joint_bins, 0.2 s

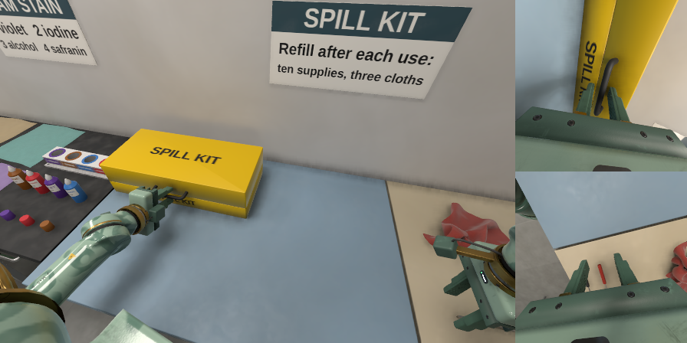R joints 101 51 -112 119 -121 88 -58, 397 -225 127, -1 0 -100, 98 17 -1, 46. L joints -28 30 20 120 24 -33 -60, 404 458 71, 90 17 -41, 40 8 91, 26. Torso joints 379. Base. Head 26 43. Camera 127 36 571, 66 32 -68, 43 -90 0

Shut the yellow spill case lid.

128 128 128 128 128 128 128 107 115 126 135 140 128 128 130 85 128 128 128 128 128 128
